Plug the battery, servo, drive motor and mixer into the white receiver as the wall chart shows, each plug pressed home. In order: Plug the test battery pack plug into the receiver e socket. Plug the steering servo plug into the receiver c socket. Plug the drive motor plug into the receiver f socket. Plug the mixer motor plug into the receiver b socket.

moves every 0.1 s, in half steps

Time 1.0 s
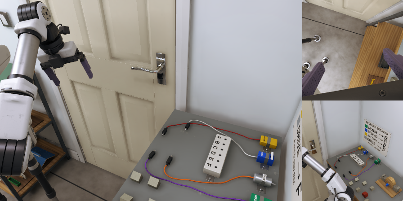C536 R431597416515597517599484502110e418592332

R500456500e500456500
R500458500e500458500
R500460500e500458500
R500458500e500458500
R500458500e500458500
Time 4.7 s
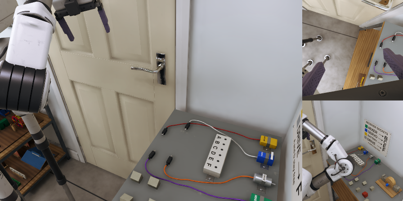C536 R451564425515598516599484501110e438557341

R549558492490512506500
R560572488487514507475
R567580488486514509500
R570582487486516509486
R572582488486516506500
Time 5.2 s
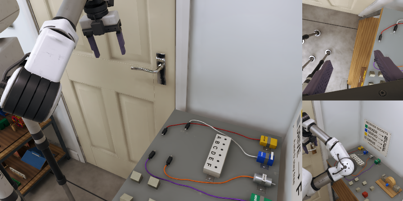C536 R466582422509599504599491491075e442561340

R570582487486516506490
R569582489486516506500
R572582488487518507491
R572580488487518507500
R570582487486516509495
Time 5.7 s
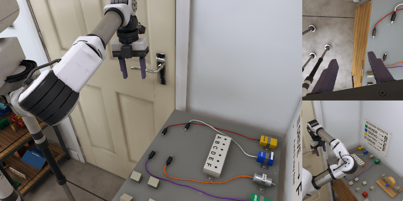C536 R483603419502600491597496478056e448565344

R566582489485516508500
R566584489485516508500
R565586488486518506500
R562588489486518506500
R556586491486518506500
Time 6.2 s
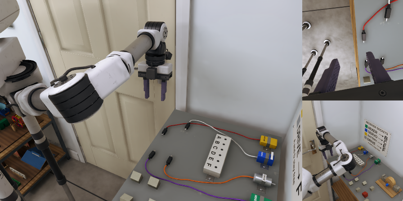C536 R498623416493598480594499465051e459571351

R551582493486516506500
R539568493488512505500
R525548495494508503500
R513524498497504501500
hold
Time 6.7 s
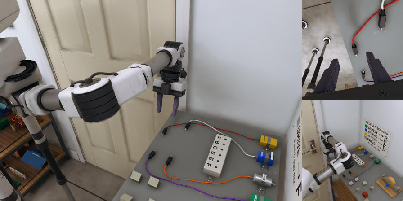C536 R508640415485595471589500455051e466578357

hold
hold
R501500498
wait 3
R497516492500502500493
R496534487500502500483
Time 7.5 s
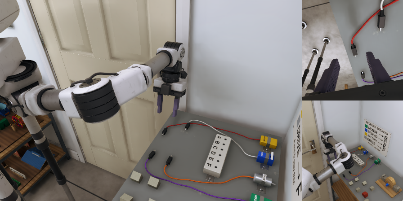C536 R508641414486595471589500455051e466578357

R493548478
R493552478500502500479
R493552478
R493546483500502500500
R493536487
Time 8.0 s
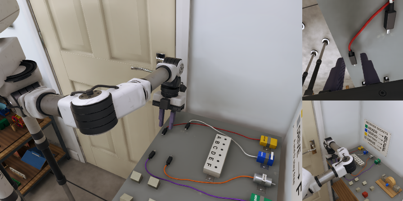C536 R506652410485595471589500454030e465584352

R496526491
R498514495
hold
hold
R498506499500500500470
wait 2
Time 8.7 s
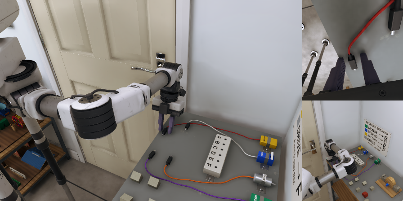C536 R505656408485595472588500453030e464585351

hold
hold
hold
hold
hold
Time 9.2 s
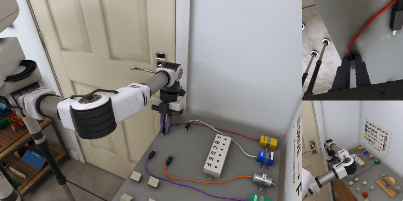C536 R505656409485595472589500454011e464585351

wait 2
R503494490501506494500
R506484480503510486500
R503476468507516479500
R502476458507518474500
R501482446508522471500
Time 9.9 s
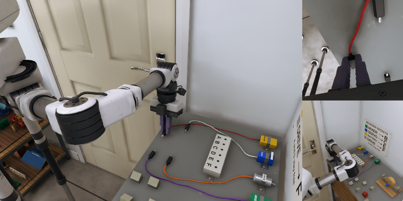C536 R506653404493597476584493446011e457582344

R504486441509522469500e431496437
R503488438509524469500e425500436
R504488441509522469500e426504443
R506488445509522469500
R511488452509522469500
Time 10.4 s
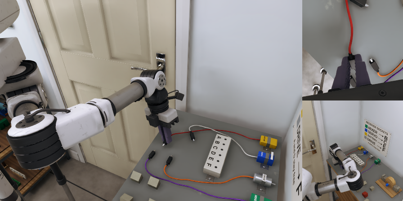C536 R507650388518597483566476429011e439582329

R520490465509524469500
R527492478510524467500
R532492487510522467500
R532490487509522469500
R532490487509522469500
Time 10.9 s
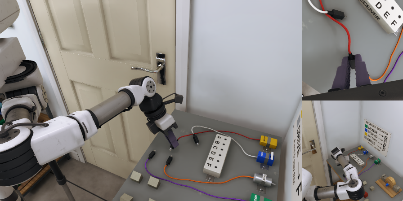C536 R513647382541590486542468415011e430585323

R532492485509524469500
R532492487509522466500
R532490487509522466500
R532488487510522467500
R532490485509524469500
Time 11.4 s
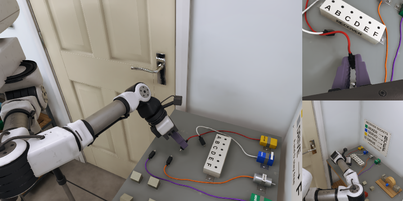C536 R522645379562577483514467407011e427591321

R531490484509524469500
R530490486509522469500
R530488486510522467500
R529488483510522467500
R529488483508524468500
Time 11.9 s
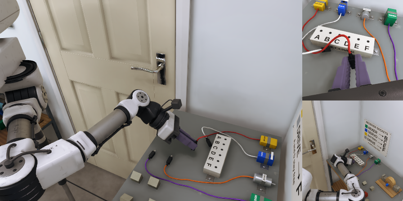C536 R529642375576560475487476404011e428601320

R529488483508524468500
R528488485509524469500
R527490483509522469500e514534507
R525496486508520471500e526470511
R523500490508520472500e545384526
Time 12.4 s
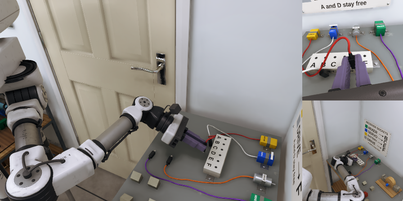C536 R536640372583542464465489407011e432607322

R520502492508516477500e553352541
R515502492506514480500e548370547
R509502491506508489500e527422534
R503500495503504495500e513464518
Re503492504
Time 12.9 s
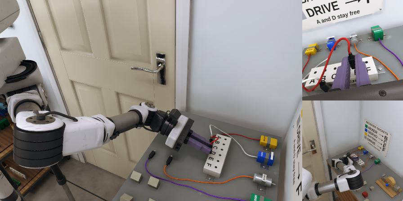C536 R540640369584530456454500411011e441582331

hold
hold
hold
hold
R499500502
hold
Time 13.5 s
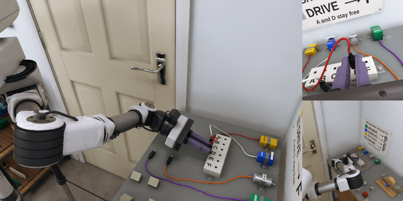C536 R539640369584530456453500412011e442582331

hold
hold
R515504492
R531508484e507502504
R535512480e511490510
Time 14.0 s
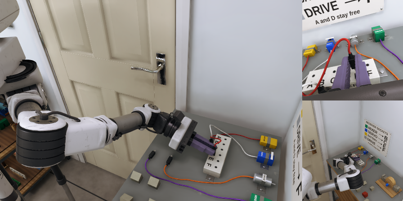C536 R543641368584530456453500412011e442582331

R528516485500498500500e514480516
R517516493e517478520
R505516498e515478519
R500516500e513482518
R500516500e513482518
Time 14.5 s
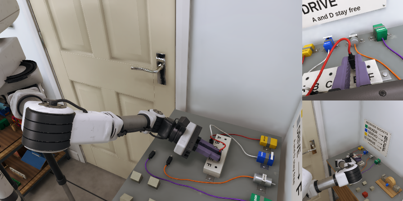C536 R546645366585530456454500411011e446577335

R502518501e515482519
R502520501e517484520
R502526501e518486521
R502528501e517488520
R502522501e511492514
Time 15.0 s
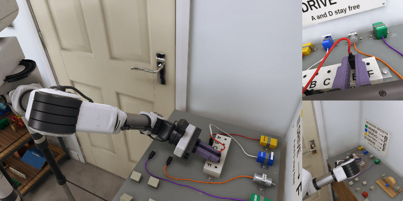C536 R546647366585528456454500411011e450572340

hold
R502524501
hold
hold
R502510501e494508490
R500498500503500504500e488508485
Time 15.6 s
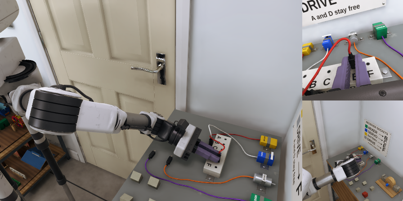C536 R546647366585528456454500411011e450572341

R499496502
R499496502500500500500
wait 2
R499496502500500500510
R499496502500500500504
hold
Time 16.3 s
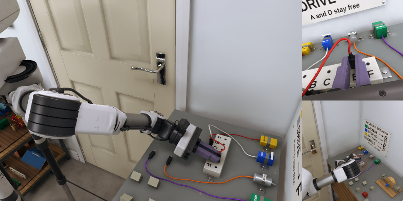C536 R546647366584530456454500411011e449573340

hold
hold
hold
hold
hold
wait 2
